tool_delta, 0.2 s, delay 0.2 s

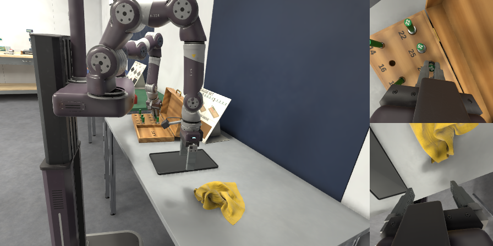R 44 410 755, -1 100 0, 23 0 -97, 94. L -150 494 1494, 13 91 39, 95 0 -32, 15. Base. Camera 562, 3 34 94, 100 -9 0

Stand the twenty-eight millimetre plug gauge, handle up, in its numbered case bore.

R500500500 L497500508500501500485 B500500500
